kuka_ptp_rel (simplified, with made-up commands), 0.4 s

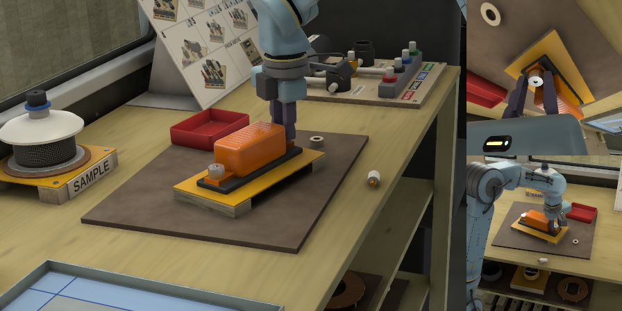R joints 16 22 -9 102 -14 66 -96, 502 -188 929, 1 -1 -100, -78 63 -1, 27. Torso joints 395. Camera 97 807 1331, 42 -83 -38, -90 -43 -6

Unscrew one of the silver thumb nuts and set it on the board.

PTP_REL {A1 5.82, A2 0.09, A3 6.66, A4 -0.43, A5 -2.70, A6 -0.01, A7 -24.74}
GRIP(17.7)
